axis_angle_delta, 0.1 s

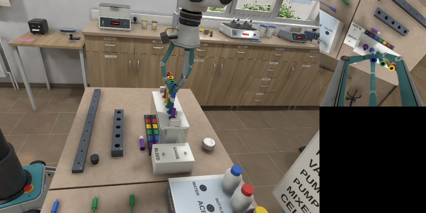R 695 -296 237, -3 4 -100, 24 97 4, 10, tips 0 -10 199, 11 6 199, -9 6 199. Base. Camera 409 -776 526, 37 75 -55, 92 -38 10

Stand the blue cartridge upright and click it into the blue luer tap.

position: -0.1 0.0 -0.3; rotation: 0.45 0.89 0.00 0.6; gripper: 2.0; thumb: 0.0 2.0 -0.8; index: -2.7 -1.5 -1.3; middle: 2.6 -1.6 -1.2
base: 0.0 0.0 0.0
